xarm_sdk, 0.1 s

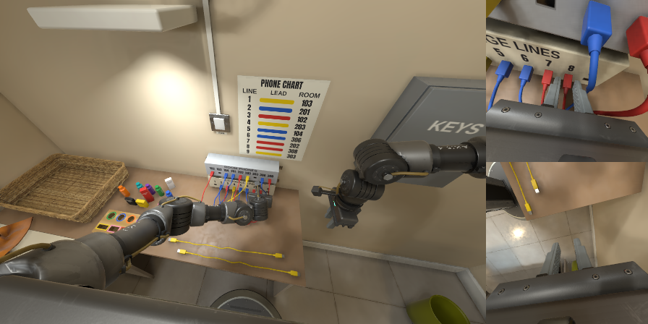R 413 -259 1027, 0 0 -100, 100 -5 0, 26. L 611 -22 846, 76 -4 -64, -5 -100 0, 24. Base. Camera 130 10 1571, 69 9 -71, 12 -99 0
right.set_servo_cartesian([413.0, -258.6, 1026.5, -179.9, 0.1, 87.1])
right.set_gripper_position(204)
left.set_servo_cartesian([611.4, -22.4, 845.6, -179.9, -49.9, -3.0])
left.set_gripper_position(183)
base.move(0.0, 0.0, 0.0)

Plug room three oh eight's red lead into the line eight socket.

right.set_servo_cartesian([413.5, -258.7, 1026.2, -179.9, 0.1, 87.1])
left.set_servo_cartesian([602.5, -22.5, 854.0, -179.9, -49.9, -3.5])
base.move(0.1, 0.0, 0.0)
